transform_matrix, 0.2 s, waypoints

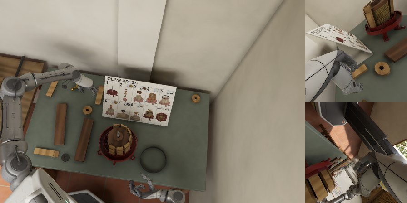R 406 -184 192, 30 95 9, -87 31 -39, 48, tips 13 19 134, 26 83 136, 7 83 136, -11 43 71. L 678 379 91, -1 -1 -100, -44 90 0, 48, tips 13 -19 134, 25 -83 135, 7 -83 135, -11 -43 71. Base. Camera 110 -270 1769, 41 16 -90, 56 -82 11
right matrix: 0.395 -0.870 0.297 0.406 -0.036 0.308 0.951 -0.184 -0.918 -0.386 0.091 0.192; gripper: 0.048; thumb: 0.013 0.019 0.134; index: 0.026 0.083 0.136; middle: 0.007 0.083 0.136; ring: -0.011 0.043 0.071
left matrix: -0.899 -0.437 -0.009 0.678 -0.437 0.899 -0.008 0.379 0.012 -0.003 -1.000 0.091; gripper: 0.048; thumb: 0.013 -0.019 0.134; index: 0.025 -0.083 0.135; middle: 0.007 -0.083 0.135; ring: -0.011 -0.043 0.071
base: 0.000 0.000 0.000

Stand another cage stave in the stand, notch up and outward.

right matrix: 0.395 -0.870 0.296 0.406 -0.034 0.308 0.951 -0.184 -0.918 -0.386 0.092 0.192; index: 0.026 0.083 0.135
left matrix: -0.892 -0.453 0.001 0.701 -0.453 0.892 -0.004 0.370 0.001 -0.004 -1.000 0.073; ring: -0.011 -0.044 0.070
